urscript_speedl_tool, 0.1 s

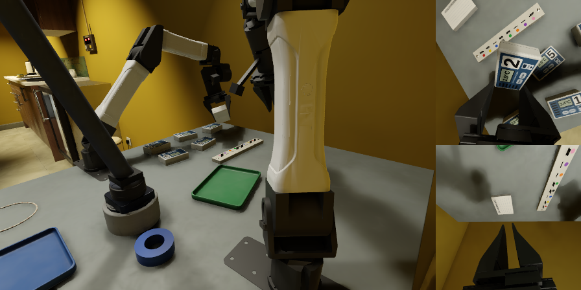R 137 129 584, 37 89 28, -78 13 61, 15. L 8 204 799, 27 90 -36, -96 27 -4, 50. Camera 1094, -1 36 93, 100 4 0

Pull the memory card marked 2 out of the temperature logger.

speedl(in_tool([-0.009, 0.128, -0.054, -0.07, -0.40, 0.04]), a=5) # right
rq_move(203) # right
speedl(in_tool([0.026, 0.036, 0.029, 0.01, 0.50, -0.97]), a=5) # left
rq_move(120) # left
